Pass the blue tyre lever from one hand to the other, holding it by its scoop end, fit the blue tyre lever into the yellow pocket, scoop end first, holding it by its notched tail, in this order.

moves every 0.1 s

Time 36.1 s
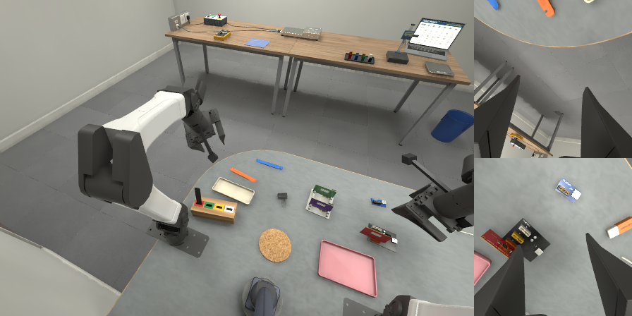C548 R623631320506597523586483548075 L482630375519591536406528478075

hold
L502501501499499500500
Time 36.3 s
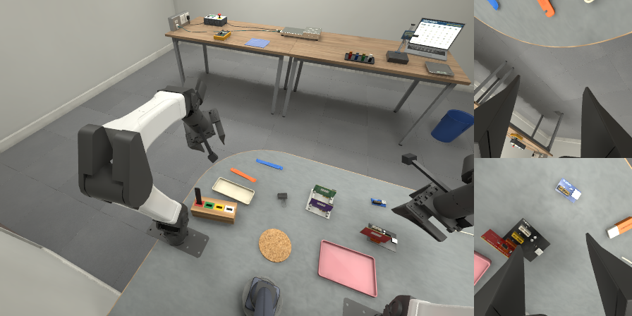C548 R623631320506597523586483548075 L482631375519591536406528478075

L506502502498497499495
L513504503495493499500
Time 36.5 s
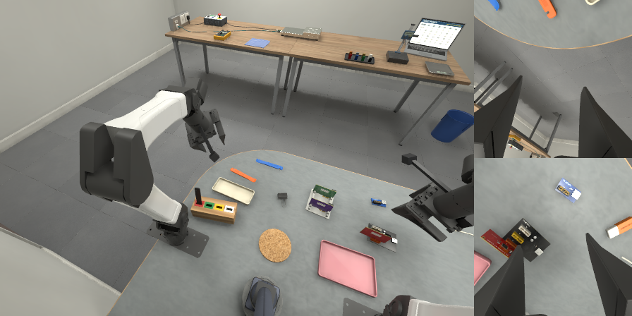C548 R623631320506597523586483548075 L484631376519592535407528476070

L520506505492489498495
L526508507489486498500
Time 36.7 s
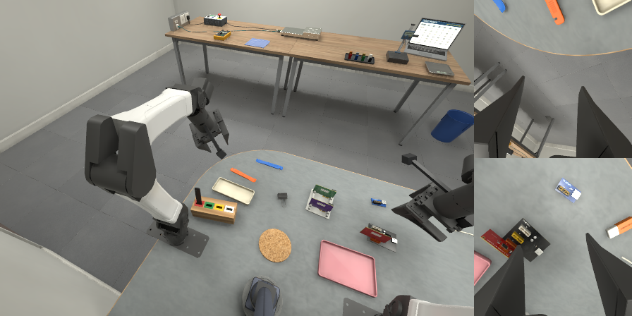C548 R623631320506597523586483548075 L488632377518594531410528467065

L529509508488484497496
L530510508487483497500
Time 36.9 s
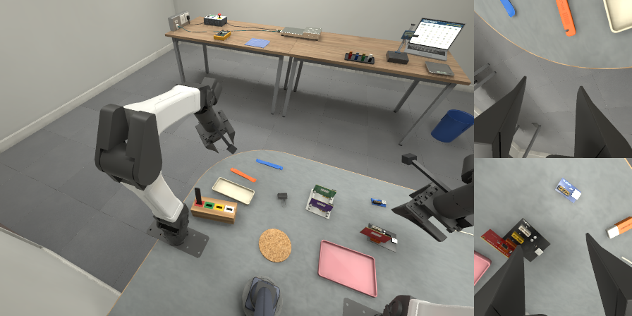C548 R623631320506597523586483548075 L493634378517595525414527456061

L530510507487483497496
L531510507487483497500
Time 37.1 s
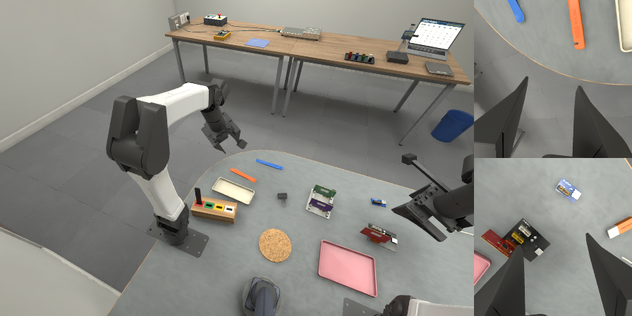C548 R623631320506597523586483548075 L499636379516597519420524445057

L532510507487483497496
L532510507487484497500
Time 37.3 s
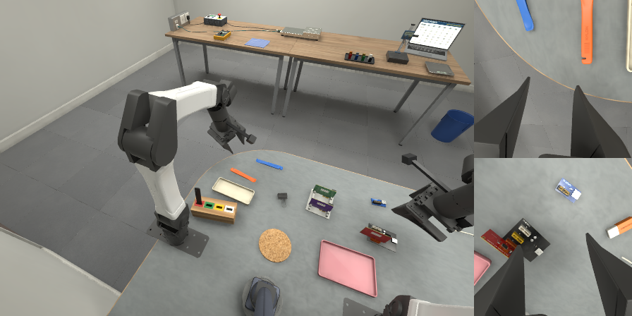C548 R623631320506597523586483548075 L505637381516598512427520435053

L533510507487484497495
L533509507487484497500
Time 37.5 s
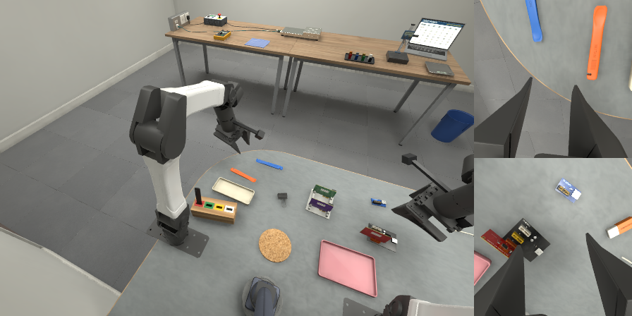C548 R623631320506597523586483548075 L511639382517598506434516427048

L533509506487483497496
L531508506487483496500
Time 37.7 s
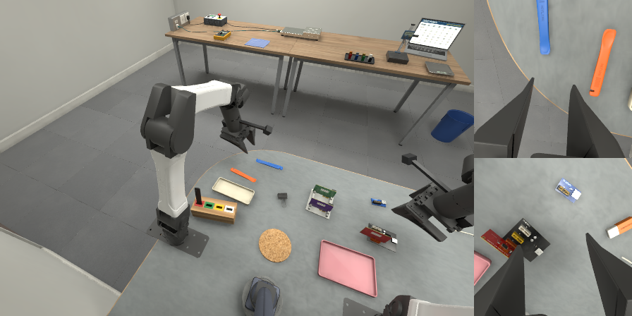C548 R623631320506597523586483548075 L517641383518598500442511419044

L531508506488484496500
L528510506489486497500
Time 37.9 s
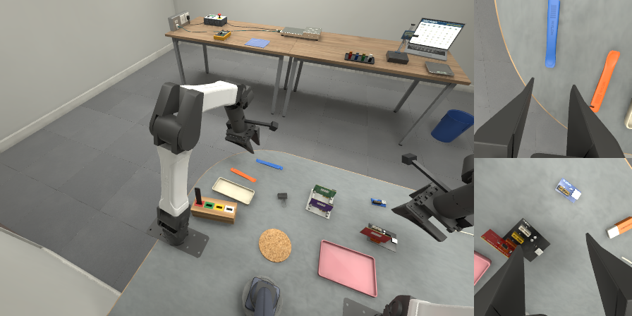C548 R623631320506597523586483548075 L522642385521598495451506413044

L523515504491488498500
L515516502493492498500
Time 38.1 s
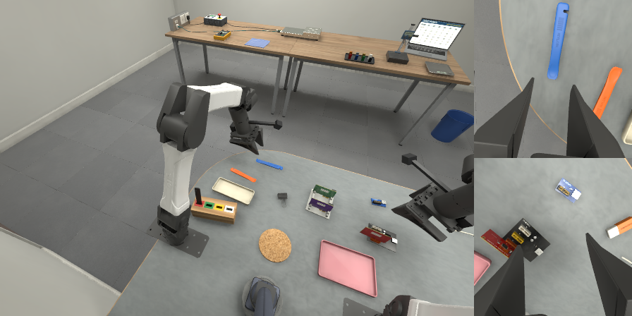C548 R623631320506597523586483548075 L526645385522597491457501410044

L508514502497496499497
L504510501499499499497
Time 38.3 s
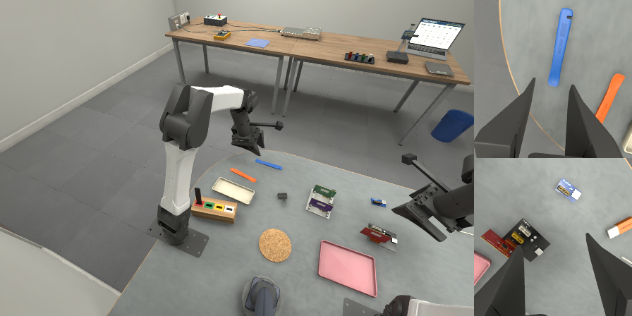C548 R623631320506597523586483548075 L527647386523597490459500409041

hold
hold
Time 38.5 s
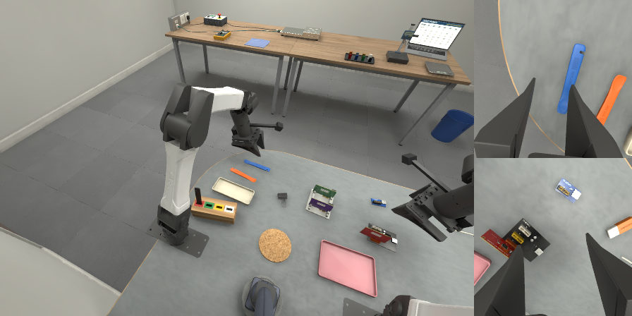C548 R623631320506597523586483548075 L527648386523597490459500409041

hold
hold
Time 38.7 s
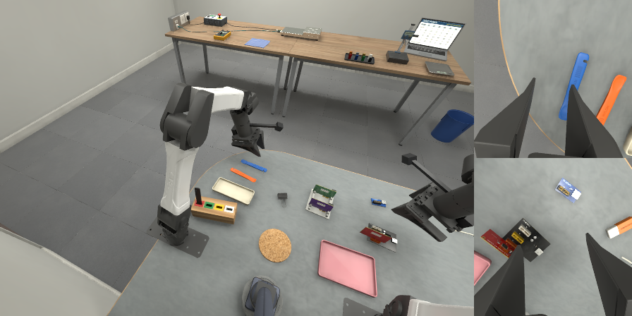C548 R623631320506597523586483548075 L527648386523597490459500409041

hold
hold
L495503499499500500500
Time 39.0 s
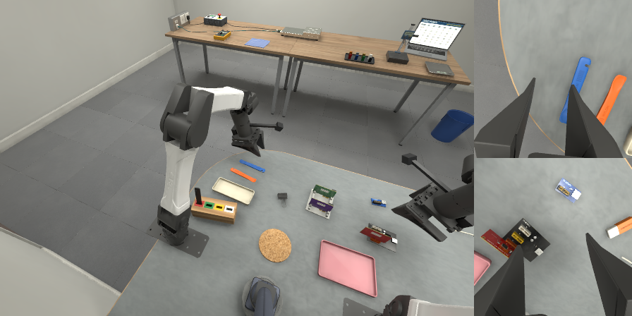C548 R623631320506597523586483548075 L527648386523597490459500409041

L486506498498502501500
L472510496496505502500
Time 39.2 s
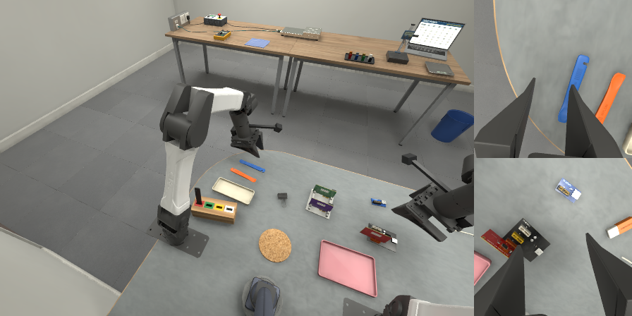C548 R623631320506597523586483548075 L525649385522597489458499409041

L462513494495506503495
L463518494496506503500
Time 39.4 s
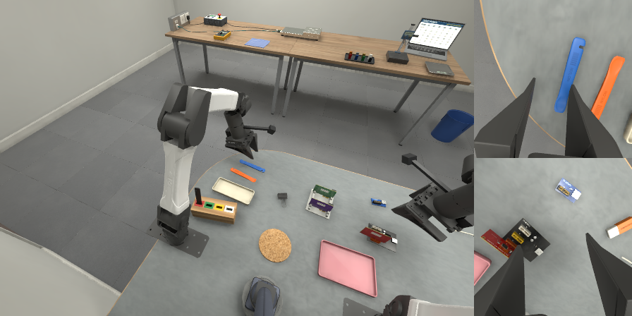C548 R623631320506597523586483548075 L518651385520597485455496411037

L470522495497505502497
L481523498
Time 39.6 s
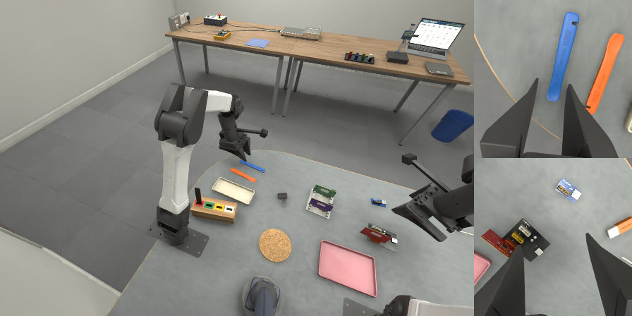C548 R623631320506597523586483548075 L512655384518597483452493412034

L492521499499501501500
L498516501
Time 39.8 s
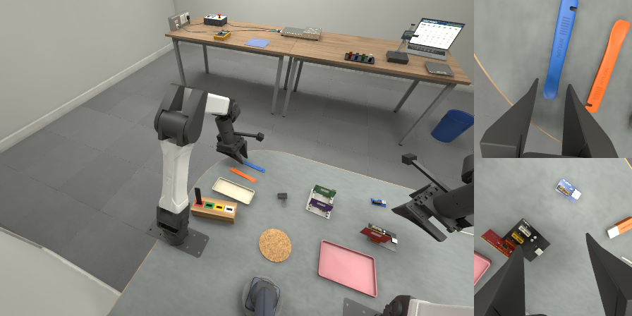C548 R623631320506597523586483548075 L510659383518597482452492413034

L499511501
hold
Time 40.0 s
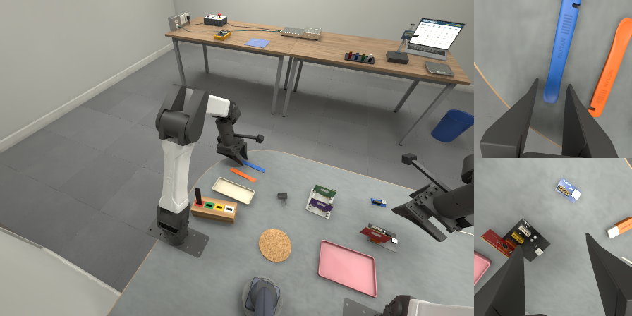C548 R623631320506597523586483548075 L510661384518597481452492413034

hold
L499503500500501501466
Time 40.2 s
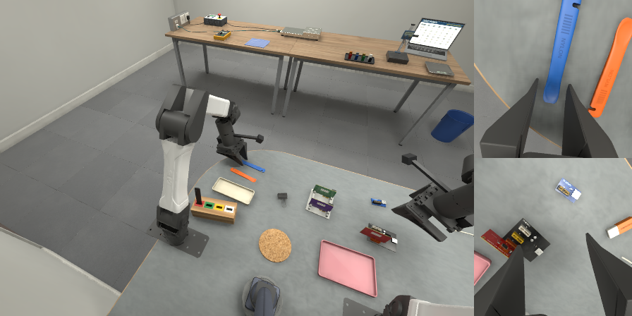C548 R623631320506597523586483548075 L510661383518597481452492413034

hold
hold
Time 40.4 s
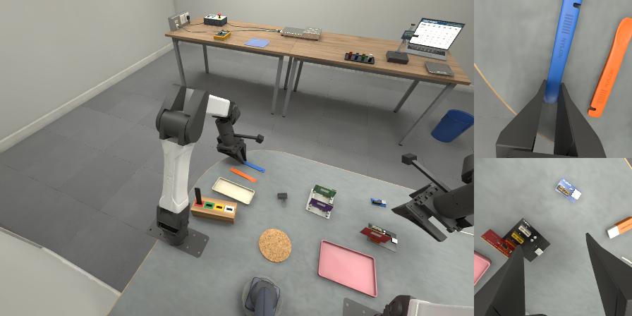C548 R623631320506597523586483548075 L510661383518597481452492413017

hold
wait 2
R495499502501498499500 L499497500500500500500
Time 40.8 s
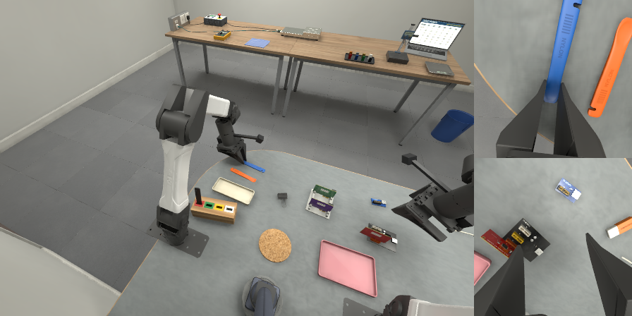C548 R623630320506597523586483548075 L510661384518597481452492413017

R489497504503495497497 L498490499500499500500
R480494508505490495500 L498478497499497498500
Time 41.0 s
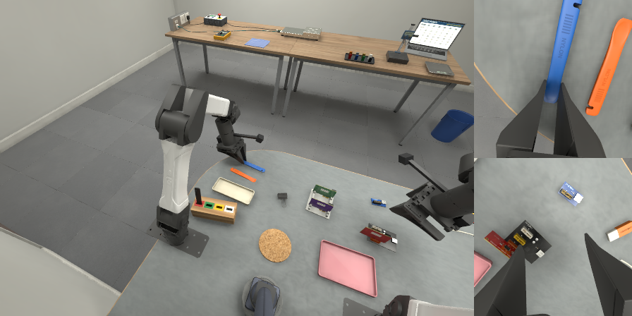C548 R621630321507596526584480551072 L510659383518596481453492412017

R473491511507487493500 L498468496498495496500
R468490514508484491500 L496465493496492494500
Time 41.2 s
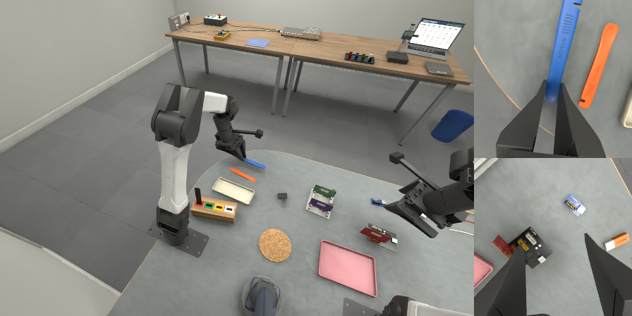C548 R615628323509595531578474557072 L509653382521596480455492411017

R466490515509483490496 L493469490494489492500
R465490516509482490500 L492473487493486489500
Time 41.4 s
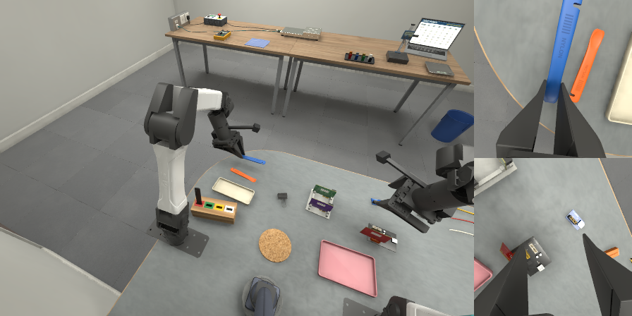C548 R609626326511592537569466564068 L508648381528594479462490408017

R464489516509482491497 L491476484492485488500
R463489516509482491500 L490476483491484488500
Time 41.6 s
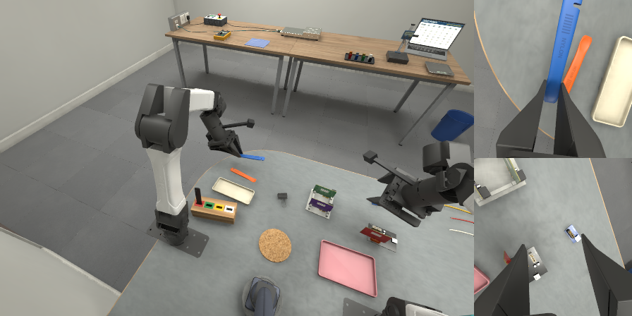C548 R602624329511589543560459569065 L506643378537590477470489405017

R463488516510483490500 L490477484491484488500
R463487515510483490500 L489478484491484487500
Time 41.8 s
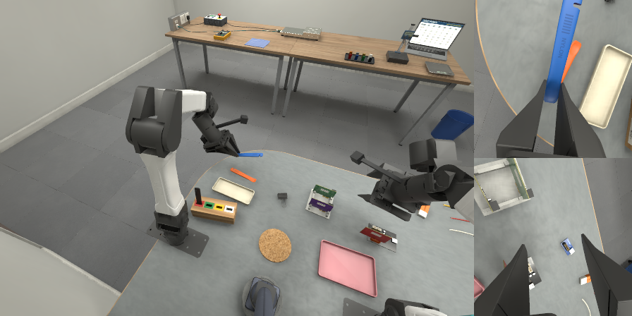C548 R595622332511586550549451572065 L504639375546586477479486403017

R463486514510482490496 L489478484491484487500
R464487515509482490500 L489478484491484487500
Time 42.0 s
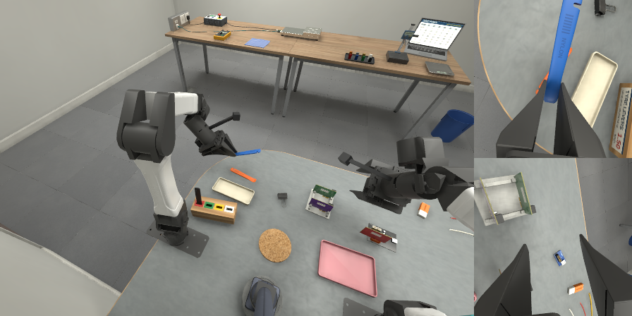C548 R588620334510582556537445574061 L502636372555581478487482402017

R464488516509482491500 L490478484491484487500
R464487517509482491500 L490478484490484487500
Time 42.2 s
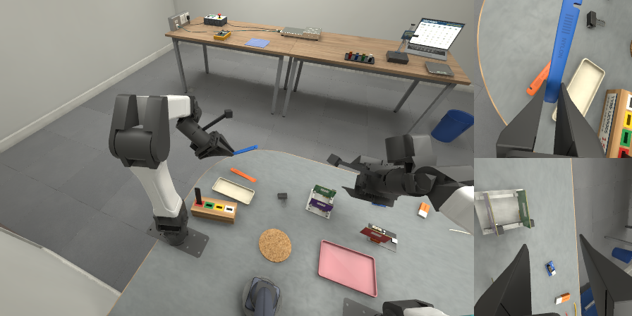C548 R581618337508578562526439575061 L500632370563575480496477403017

R463486517510482490495 L490478484490484487500
R463486517510483490500 L490479485491484488500
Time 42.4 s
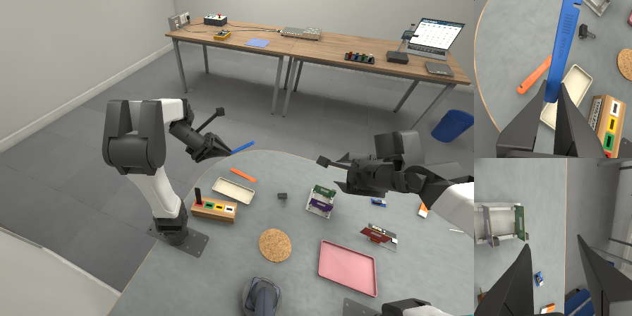C548 R574615340505574567513433573056 L498628367571568482504472404017

R463486516510483490500 L490480485492485489500
R463487516510482491500 L492484488493488491500
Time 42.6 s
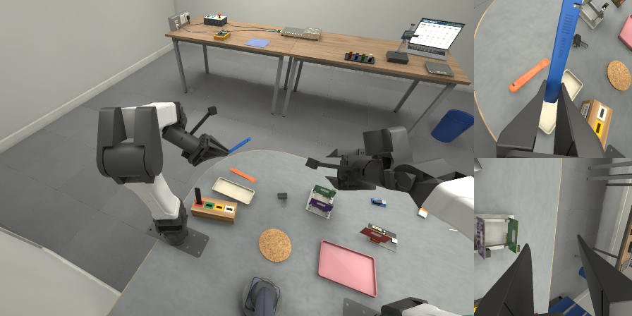C548 R568613343502570571501428570056 L496625365576563487511467406017

R462488516510482491496 L494488491495492493500
R462488515509483491500
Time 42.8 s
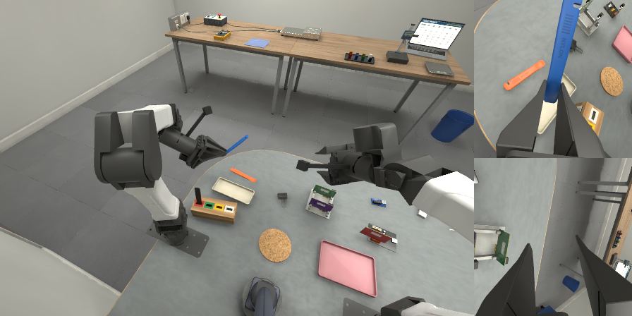C548 R560611346497566575489425565052 L495623363579560488514464408017

R462488514509483490500
R462487514510482490500
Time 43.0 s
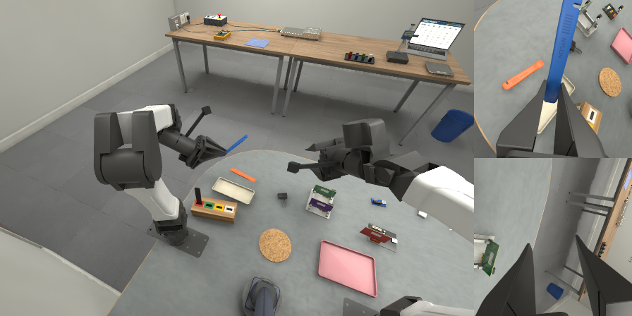C548 R553609348492562578478422559052 L495623363579560488514464408017

R462486515510482491495
R462487516510483491500 L501498499500500498500
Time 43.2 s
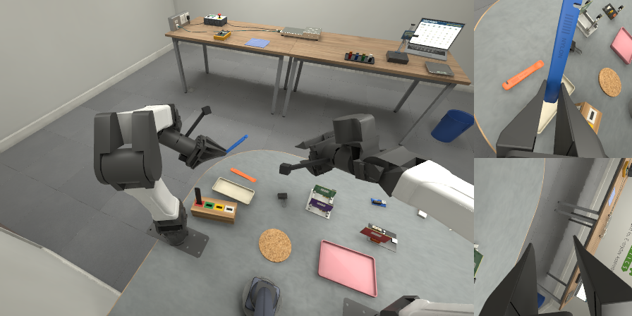C548 R546606351487557581467421551047 L495623363579560488514463408017

R462488516510483491500
R462489515510482491500
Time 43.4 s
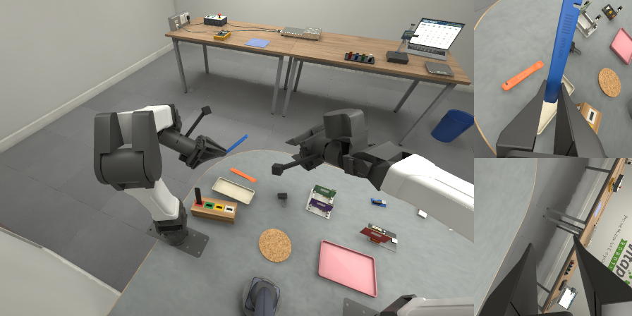C548 R540605354481553582457420542047 L495623363580559489514463408017

R462489514509482491496
R462489514509482491500
